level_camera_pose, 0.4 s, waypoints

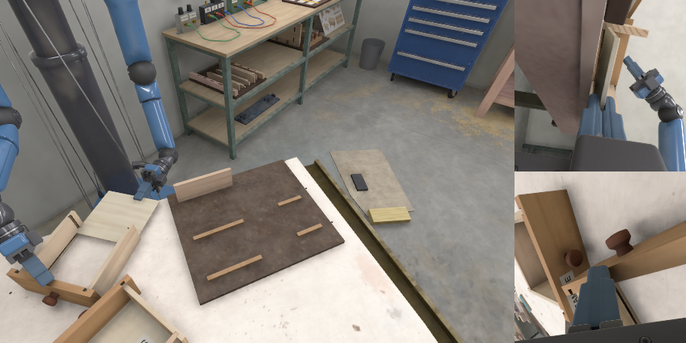R -505 676 323, 49 76 -43, -57 65 49, 0. L -400 768 650, -24 0 -97, 0 -100 0, 4. Base. Camera 1511, 0 70 71, 100 0 0
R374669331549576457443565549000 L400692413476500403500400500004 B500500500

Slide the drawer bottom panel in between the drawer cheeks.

R374671331549577458442564550000 L400692413476500403500400500016
